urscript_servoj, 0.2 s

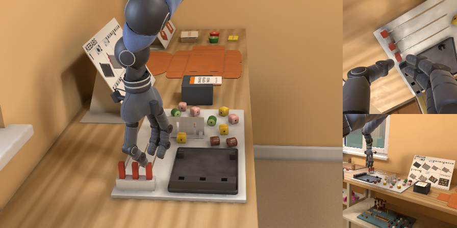R joints 114 -18 -118 85 -63 29 -65, 642 314 111, -3 -11 -99, -24 -96 12, 24, tips 0 -24 177, 15 22 178, -15 23 178. Torso joints 712. Base. Camera 147 1182 651, 41 -82 -40, -90 -43 -4
servoj([1.9895, -0.3061, -2.0578, 1.4783, -1.1014, 0.5001, -1.1344])
rq_move(215)
set_thumb([0.000, -0.024, 0.177])
set_index([0.015, 0.022, 0.178])
set_middle([-0.015, 0.023, 0.178])
set_torso([0.712])
set_base([0.000, 0.000, 0.0000])

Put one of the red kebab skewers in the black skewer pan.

servoj([1.9877, -0.3048, -2.0543, 1.4792, -1.1054, 0.4961, -1.1352])
set_index([0.015, 0.023, 0.178])
set_base([0.000, 0.000, 0.0002])
